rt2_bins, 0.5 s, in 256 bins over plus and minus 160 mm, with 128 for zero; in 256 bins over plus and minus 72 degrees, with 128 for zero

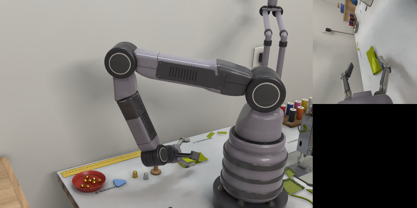R 195 -141 819, -36 -87 -34, -34 47 -81, 65. Camera 52 919 1400, 22 -91 -36, -97 -24 2

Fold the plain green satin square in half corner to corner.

0 131 137 158 152 146 131 62
